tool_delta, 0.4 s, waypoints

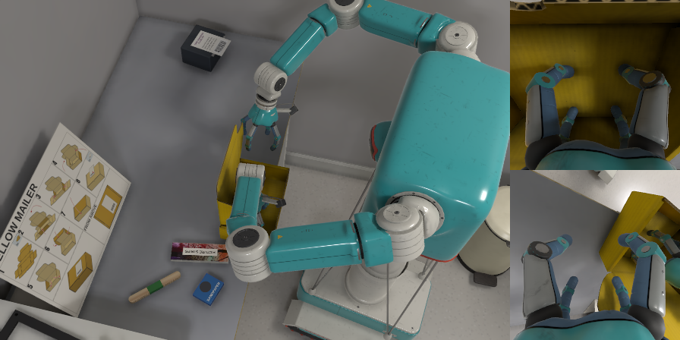R 34 1385 938, -13 95 -29, -56 -31 -77, 85, tips 0 -49 123, 50 0 123, 0 49 123, -50 0 123. L 9 1468 733, 0 100 1, 53 1 -85, 87, tips 0 50 123, 46 0 123, 0 -50 123, -47 0 123. Base. Camera 2283, 1 86 51, 100 -2 0

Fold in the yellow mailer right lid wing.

R478482491480508474501t500500500i500500500m500501500r499500500 L500503511500500502501t500500500i517500499m500500499r486500500 B499500500
